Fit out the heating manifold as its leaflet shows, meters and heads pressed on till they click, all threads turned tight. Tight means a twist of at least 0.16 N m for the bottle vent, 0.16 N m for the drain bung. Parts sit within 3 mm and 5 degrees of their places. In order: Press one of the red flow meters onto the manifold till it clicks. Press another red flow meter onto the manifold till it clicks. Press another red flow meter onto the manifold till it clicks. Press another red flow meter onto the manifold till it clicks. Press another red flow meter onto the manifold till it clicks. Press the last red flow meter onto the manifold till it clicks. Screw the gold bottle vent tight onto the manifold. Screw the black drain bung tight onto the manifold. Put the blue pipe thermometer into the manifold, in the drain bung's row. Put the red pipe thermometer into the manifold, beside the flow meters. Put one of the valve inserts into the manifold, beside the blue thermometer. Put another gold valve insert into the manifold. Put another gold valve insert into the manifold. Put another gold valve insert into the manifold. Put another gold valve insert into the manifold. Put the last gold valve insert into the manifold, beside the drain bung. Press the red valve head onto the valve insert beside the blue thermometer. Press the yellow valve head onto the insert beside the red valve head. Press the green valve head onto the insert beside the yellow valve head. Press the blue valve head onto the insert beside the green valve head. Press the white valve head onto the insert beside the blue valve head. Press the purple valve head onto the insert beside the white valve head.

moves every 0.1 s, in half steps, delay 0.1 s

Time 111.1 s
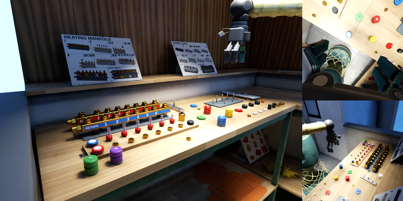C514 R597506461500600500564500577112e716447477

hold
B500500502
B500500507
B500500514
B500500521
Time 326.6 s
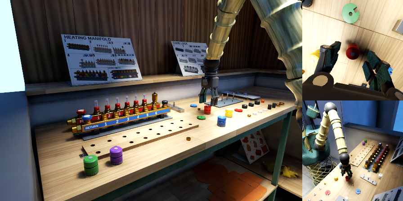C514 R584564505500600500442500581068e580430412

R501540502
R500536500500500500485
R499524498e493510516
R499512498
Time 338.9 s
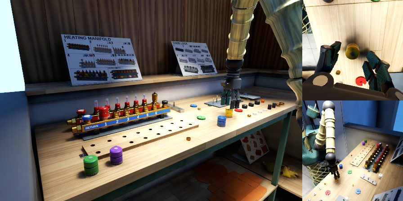C514 R610564492500600500473500596067e582427406

R503538501
R502536499500500500486e503508529
R499526498e499508519
R499514498e500504512
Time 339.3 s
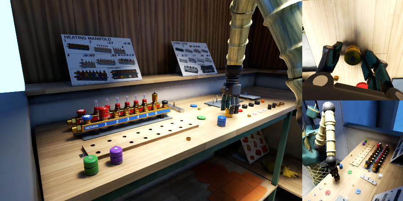C514 R610572492500600500473500596053e583428412

hold
hold
hold
R500500500500500500460
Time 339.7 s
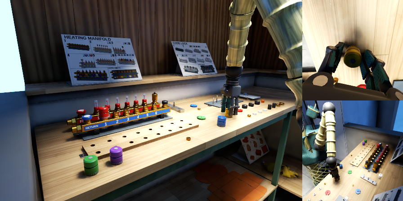C514 R610573492500600500473500596053e583429413

R500500500500500500460
R500500500500500500460
R499498498500500500490
R499492498500500500490
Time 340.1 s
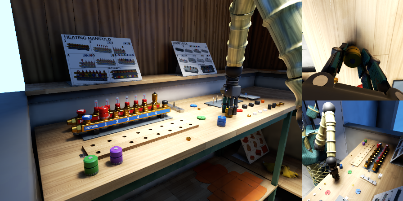C514 R610573492500600500473500596037e583429413

R502482499500500500490
R499460498
R494432497500498500500e488486444
R484410493502496499500e483486427
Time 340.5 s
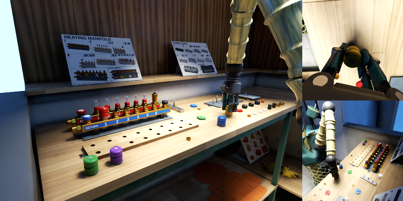C514 R610567492500600500473500596037e583427410

R471404489500494500500e480488419
R453408486500494500500e476492419
R433422481498494501500e470498420
R419436476498494501500e468504426
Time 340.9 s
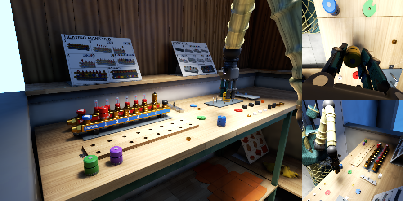C514 R600545489500600501469499595037e577425388

R409452472500494500500e467508431
R401466470500494500500e467510439
R399476469498494501500e466514446
R397484470498492501500e469516451
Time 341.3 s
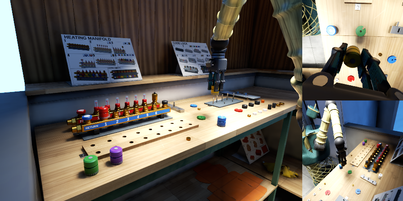C514 R582538483501600501465500594037e572426377

R397490470499492503500e469518455
R396494468499494503500e469518458
R396498468499494503500e468520461
R394500469498494501500e470520464
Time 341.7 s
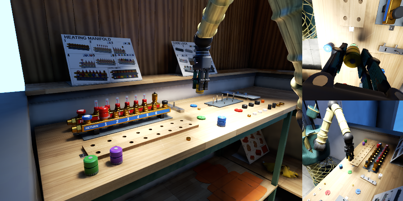C514 R560535476501600500460500592037e564431366

R396502468498494501500e470522469
R396504468499494503500e470522469
R396506468501494502500e471524473
R394506469501494502500e470524476
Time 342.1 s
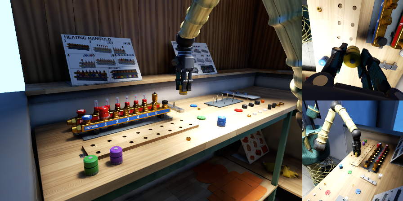C514 R538536469501600500456500590037e557436358

R394508469499494503500e470526480
R396510468498492501500e469526483
R396510468498492501500e470526485
R396510468499494503500e470526488
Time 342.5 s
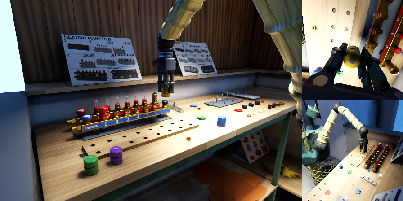C514 R515537462501600500451500587037e550442353

R396512468499494503500e469528490
R397512470501494502500e468530493
R395514471501494502500e470530497
R394514469499494503500e468532500
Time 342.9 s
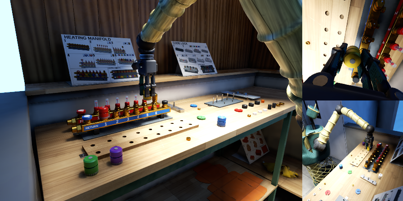C514 R493540455501600501447500585037e543449350

R397514470499494503500e466534501
R400516471499494503500e468534505
R401520470499494503500e467534507
R417522477e470530508
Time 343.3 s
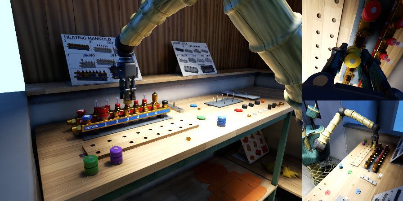C514 R471543448501600500443500582037e535456350

R442526483500498500500e476526507
R466522490e485518506
Re495506503
R497500499499500503500
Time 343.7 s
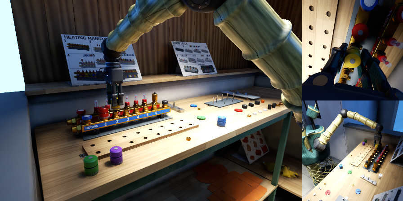C514 R460548444501600500442500582036e530462351

hold
hold
R500506500
R500510500
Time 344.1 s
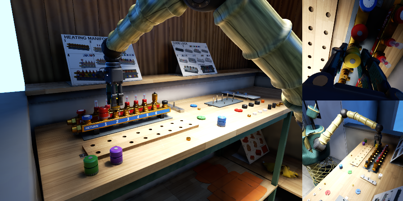C514 R460548444500600500442500582036e530462351

R500514500
R500518500
R500518500
R500518500
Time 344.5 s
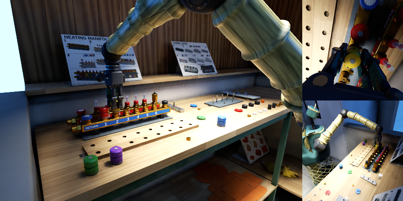C514 R460551444500600500442500582036e529463351

R502518499e494510497
R502518499
R500520500
R500524500
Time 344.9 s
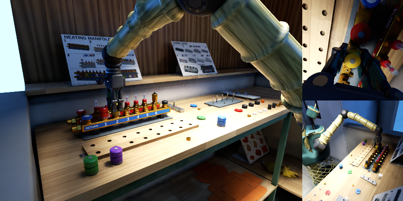C514 R460554444499600500442499582036e528464351

R500526500
R500528500
R500522500
hold
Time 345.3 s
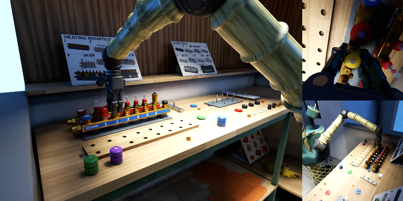C514 R459556444499600500442500582037e528464352

R500516500
R500508500
R500502500
R500496500
R500494500
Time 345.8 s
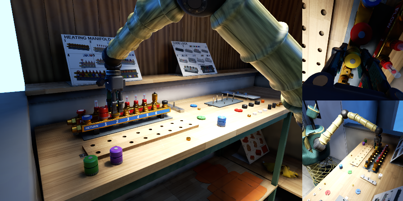C514 R459556444500600500442500581036e528464352

hold
hold
R502498499e497506495
R502502499500500500519
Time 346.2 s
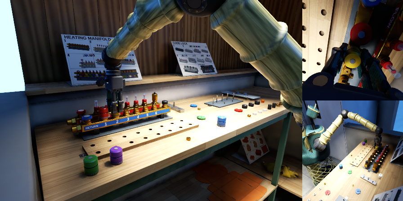C514 R459556444500600500442500582036e528464352

hold
hold
R500502500
R499496498
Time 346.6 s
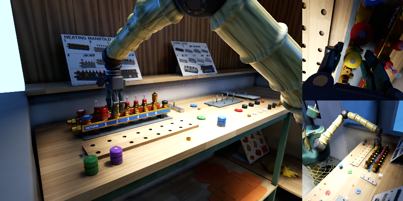C514 R460556444500600500442500582056e528465351

R499472498
R501444497
R501420490e519476489
R501408481e526472485
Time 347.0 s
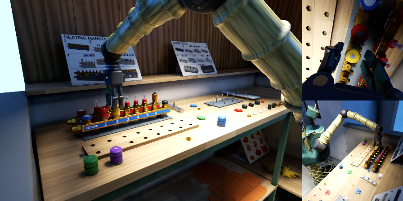C514 R460548444500600500442500582056e530462351

R498408464e547448493
R499418447500500500503e565428504
R499444427e572428500
R497476407500500500506e568440493
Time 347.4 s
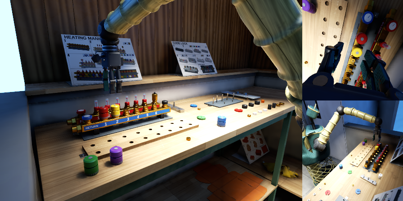C514 R460530435500600500442500582058e539452350

R494506399e560450495
R495524401499500498504e553456504
R497534404e543466507
R497540407e534476503
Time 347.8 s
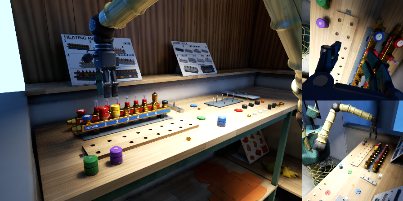C514 R459532414500600501442500582066e553440349

R496546410e526480505
R496548410e516488495
R497550411e511492496
R499554410e509494504
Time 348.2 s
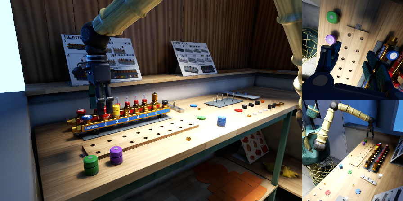C514 R458542394500600501442500582066e558437348

R498552413e505496509
R497552416e500498512
R497552419e493504504
R499554427e489506509
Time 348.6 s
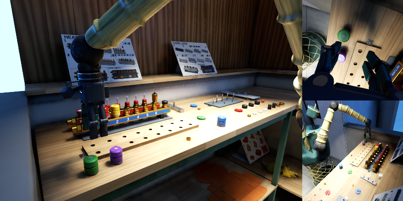C514 R458554375500600501442500582066e559436349

R499548447e487508510
R499538470
R500522488
R500508496
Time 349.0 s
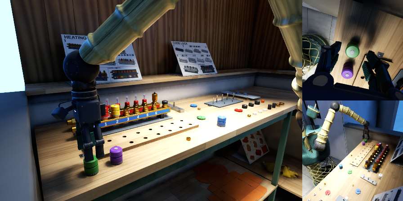C514 R458563365501600500442500582066e556438349

hold
hold
R500516500
R499532498
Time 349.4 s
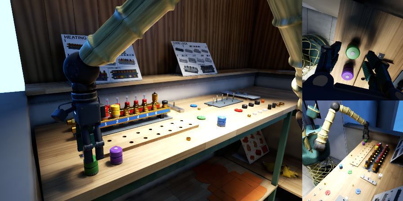C514 R458564365500600500442500582066e555438349

R499540498
R500536500501500502487
R502526499
R500512500
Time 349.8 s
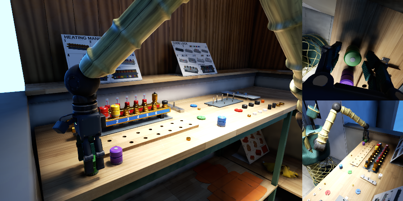C514 R458572365500600500442500582056e552441350

R500504500
hold
R500500500500500500460
R500500500500500500460
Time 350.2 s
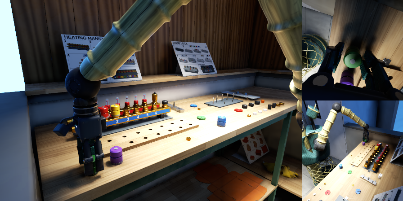C514 R458573365500600500442500582050e551442350

R500500500500500500460
hold
R502498499
R502488499
R500472500
